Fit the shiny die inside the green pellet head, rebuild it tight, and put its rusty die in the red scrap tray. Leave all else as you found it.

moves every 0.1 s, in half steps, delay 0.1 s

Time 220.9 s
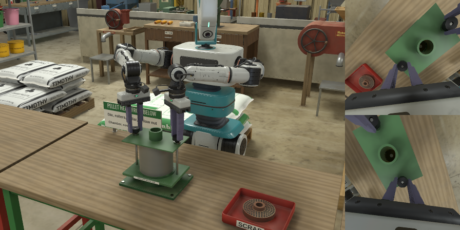C522 R460664618500600500414500449034e443597692 L505662597500600500452501588034e577603616

hold
hold
R500502500
hold
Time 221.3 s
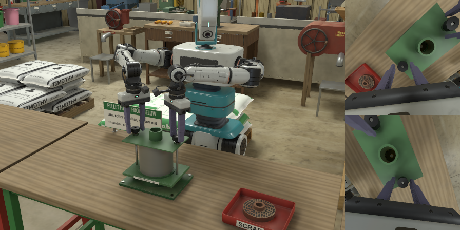C522 R461664619500600500414500450052e443598692 L505663596500600500451500587052e577603616

R500498500500492500500 L500498500499492502500
R500498500500452500500 L500500500500454500500e503488503
R500500500500410500500 L500500500500410500500
R498500499500392500500e501502498 L500498500500392500500
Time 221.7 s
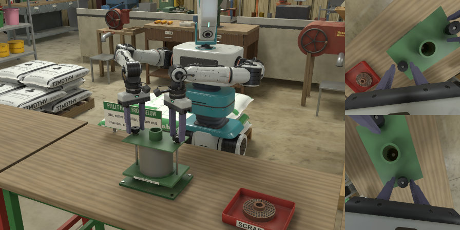C522 R461664619500600500423500437052e443598692 L505663596500600500439500579052e577602616

R498500499500388500500 L500498500502388501500
R502500501499386502500 L500500500502388501500
R502500501500388500500 L500502500500388500500e499490502
R500500500502388501500 L500500500501388498500
